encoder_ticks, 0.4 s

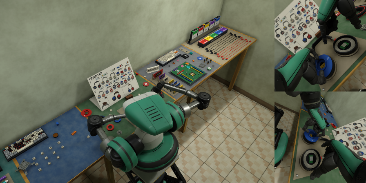R joints 121 106 -114 128 108 -63 -42, 359 -305 67, 0 1 -100, 50 87 1, 72, tips 15 -12 123, 15 106 124, 6 43 74, -10 40 66, -21 40 59. L joints 96 -2 -99 111 44 -88 102, 349 -177 33, 4 -4 -100, -96 26 -5, 26, tips 16 -19 107, 16 -75 108, 6 -45 63, -10 -43 56, -22 -42 51. Torso joints 220. Base. Camera -499 591 1426, 53 -49 -70, -68 -73 0
3422,3256,754,3509,3281,1337,1568,72,15,-12,123,15,106,124,6,43,74,-10,40,66,-21,40,59,3141,2028,919,3309,2554,1046,3210,26,16,-19,107,16,-75,108,6,-45,63,-10,-43,56,-22,-42,51,220,0,0,2048

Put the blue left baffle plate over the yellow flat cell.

3422,3256,754,3509,3281,1337,1569,72,15,-12,123,15,106,124,6,43,74,-10,40,66,-21,40,59,3139,2028,915,3307,2550,1049,3211,10,15,-26,105,17,-67,105,6,-45,63,-10,-42,56,-22,-42,51,220,0,0,2048
